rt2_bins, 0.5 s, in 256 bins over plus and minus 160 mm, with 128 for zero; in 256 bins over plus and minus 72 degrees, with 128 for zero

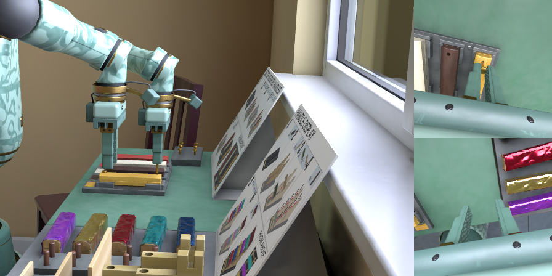R 338 -328 126, 0 0 -100, -23 -97 0, 39. L 462 -138 82, 0 0 -100, -23 -97 0, 9. Camera 235 -1672 460, 21 95 -21, 98 -21 4

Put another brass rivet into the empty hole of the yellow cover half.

0 128 128 128 128 128 128 165 128 128 110 128 127 128 255
